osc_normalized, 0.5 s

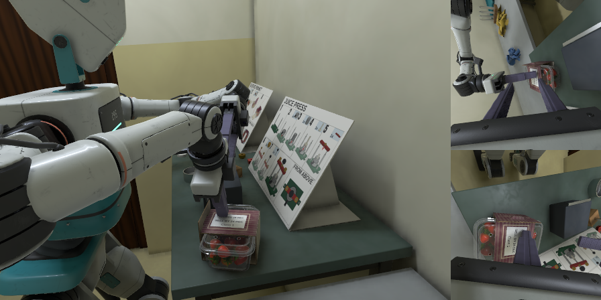R 395 -181 88, 13 40 -91, 28 86 42, 0. L 419 -80 179, -28 -82 -50, 16 47 -87, 60. Base. Camera 356 -748 424, 9 94 -32, 99 -12 -6

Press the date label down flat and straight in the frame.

[-0.049, -0.142, 0.043, 0.000, 0.000, 0.000, 1.00, 0.000, 0.000, 0.000, 0.000, 0.000, 0.000, 0.06, 0.000, 0.000, 0.000]
